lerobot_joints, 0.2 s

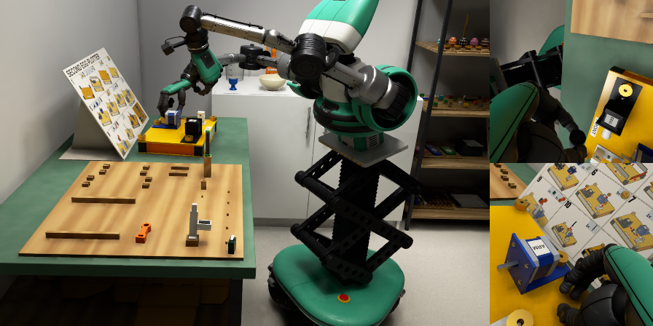R joints 111 73 -91 110 -108 48 -136, 610 -249 910, 16 23 -96, 98 7 18, 10, tips 16 35 124, 24 61 125, 6 61 125, -10 40 66, -21 39 59. L joints 136 -7 -133 25 165 -112 147, 591 -30 1057, 0 -72 -70, 55 -58 60, 7, tips 15 -31 124, 16 -60 125, 7 -45 63, -10 -42 56, -22 -42 51. Torso joints 140. Base. Camera 1040 1250 1378, -40 -83 -38, -91 42 3
{"right_j1.pos": 111.0, "right_j2.pos": 72.6, "right_j3.pos": -91.3, "right_j4.pos": 110.0, "right_j5.pos": -107.7, "right_j6.pos": 47.9, "right_j7.pos": -136.0, "right_grip.pos": 11, "right_thumb_x.pos": 15.6, "right_thumb_y.pos": 35.3, "right_thumb_z.pos": 123.6, "right_index_x.pos": 24.0, "right_index_y.pos": 60.6, "right_index_z.pos": 125.0, "right_middle_x.pos": 5.9, "right_middle_y.pos": 61.0, "right_middle_z.pos": 125.0, "right_ring_x.pos": -9.6, "right_ring_y.pos": 40.1, "right_ring_z.pos": 65.8, "right_little_x.pos": -21.4, "right_little_y.pos": 39.2, "right_little_z.pos": 59.3, "left_j1.pos": 136.1, "left_j2.pos": -7.4, "left_j3.pos": -132.7, "left_j4.pos": 24.7, "left_j5.pos": 164.7, "left_j6.pos": -112.2, "left_j7.pos": 146.9, "left_grip.pos": 7, "left_thumb_x.pos": 15.2, "left_thumb_y.pos": -30.8, "left_thumb_z.pos": 124.1, "left_index_x.pos": 15.7, "left_index_y.pos": -60.0, "left_index_z.pos": 125.1, "left_middle_x.pos": 6.9, "left_middle_y.pos": -44.8, "left_middle_z.pos": 63.3, "left_ring_x.pos": -10.1, "left_ring_y.pos": -42.2, "left_ring_z.pos": 56.0, "left_little_x.pos": -22.0, "left_little_y.pos": -42.3, "left_little_z.pos": 50.7, "t1.pos": 139.9, "forward.pos": 0.0, "left.pos": 0.0, "turn_left.pos": 0.0}

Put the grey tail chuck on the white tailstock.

{"right_j1.pos": 110.4, "right_j2.pos": 72.3, "right_j3.pos": -91.8, "right_j4.pos": 109.5, "right_j5.pos": -108.1, "right_j6.pos": 47.2, "right_j7.pos": -135.8, "right_grip.pos": 16, "right_thumb_x.pos": 13.8, "right_thumb_y.pos": 31.0, "right_thumb_z.pos": 125.5, "right_index_x.pos": 24.0, "right_index_y.pos": 61.0, "right_index_z.pos": 125.0, "right_middle_x.pos": 5.9, "right_middle_y.pos": 61.3, "right_middle_z.pos": 125.6, "right_ring_x.pos": -9.7, "right_ring_y.pos": 40.2, "right_ring_z.pos": 65.6, "right_little_x.pos": -21.1, "right_little_y.pos": 39.3, "right_little_z.pos": 58.8, "left_j1.pos": 133.1, "left_j2.pos": -3.9, "left_j3.pos": -116.9, "left_j4.pos": 33.1, "left_j5.pos": 160.0, "left_j6.pos": -103.7, "left_j7.pos": 158.0, "left_grip.pos": 0, "left_thumb_x.pos": 16.3, "left_thumb_y.pos": -44.4, "left_thumb_z.pos": 120.1, "left_index_x.pos": 17.7, "left_index_y.pos": -47.4, "left_index_z.pos": 121.0, "left_middle_x.pos": 6.8, "left_middle_y.pos": -44.8, "left_middle_z.pos": 63.2, "left_ring_x.pos": -10.6, "left_ring_y.pos": -41.8, "left_ring_z.pos": 56.6, "left_little_x.pos": -21.7, "left_little_y.pos": -42.3, "left_little_z.pos": 50.5, "t1.pos": 139.4, "forward.pos": -0.1, "left.pos": 0.0, "turn_left.pos": 0.0}
